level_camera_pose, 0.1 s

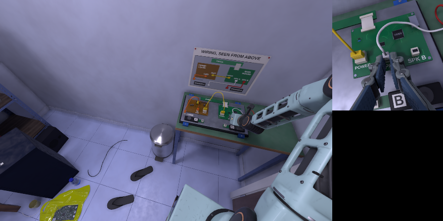R 419 683 499, 17 73 67, 97 0 -25, 11. Base. Camera 739, 0 78 63, 100 0 0
R605671375517573567597500475011 B500500500

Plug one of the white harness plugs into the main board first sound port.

R605671375517573567597500475050
